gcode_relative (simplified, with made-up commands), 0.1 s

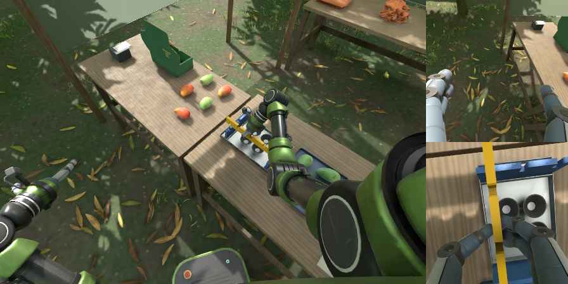R 613 -339 150, 24 6 -97, 48 -88 6, 6, tips 0 -12 144, 12 11 146, -12 11 146. L 472 384 395, 77 28 -57, 34 -94 0, 126, tips 0 75 145, 12 -74 147, -12 -74 147. Base. Head -16 57. Camera 102 -19 959, 52 -15 -84, -27 -96 0

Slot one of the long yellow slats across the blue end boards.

T1 G91 G1 X0.0 Y0.0 Z0.0 A0.0 B0.0 C0.0 S0.0
